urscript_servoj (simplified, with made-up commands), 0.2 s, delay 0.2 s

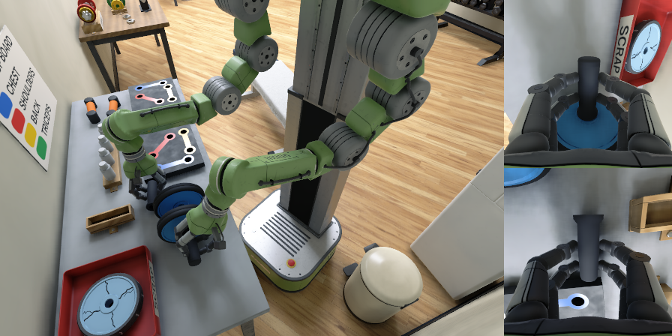R joints 9 -15 57 62 50 -126 66, 489 -233 25, 5 10 -99, 88 -48 0, 29, tips 18 -21 147, 18 24 147, -18 23 147, -18 -21 147. L joints -18 -32 66 73 155 92 -33, 518 45 82, 46 -20 -87, 79 -35 50, 23, tips 19 20 145, 18 -19 145, -18 -19 145, -18 20 145. Torso joints 740. Base. Camera 611 383 731, -45 -48 -75, -71 70 -3
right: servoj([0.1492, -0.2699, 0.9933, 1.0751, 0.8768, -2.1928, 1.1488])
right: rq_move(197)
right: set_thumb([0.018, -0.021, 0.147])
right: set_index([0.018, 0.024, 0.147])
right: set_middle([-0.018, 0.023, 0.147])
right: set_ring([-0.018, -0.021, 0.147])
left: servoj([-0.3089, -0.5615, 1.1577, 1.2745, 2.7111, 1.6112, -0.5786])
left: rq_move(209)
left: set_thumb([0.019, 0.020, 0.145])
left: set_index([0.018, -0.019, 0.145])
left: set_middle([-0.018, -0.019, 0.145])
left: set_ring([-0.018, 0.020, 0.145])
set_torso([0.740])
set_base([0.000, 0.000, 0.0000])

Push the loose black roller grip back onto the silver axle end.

right: servoj([0.1526, -0.2769, 1.0154, 1.0741, 0.8919, -2.2164, 1.1618])
right: rq_move(232)
right: set_thumb([0.018, -0.004, 0.139])
right: set_index([0.018, -0.002, 0.136])
right: set_middle([-0.018, -0.003, 0.136])
right: set_ring([-0.018, 0.003, 0.136])
left: servoj([-0.3081, -0.5622, 1.1580, 1.2752, 2.7127, 1.6117, -0.5795])
left: rq_move(239)
left: set_thumb([0.019, -0.019, 0.120])
left: set_index([0.017, 0.035, 0.099])
left: set_middle([-0.019, 0.035, 0.099])
left: set_ring([-0.019, -0.035, 0.099])
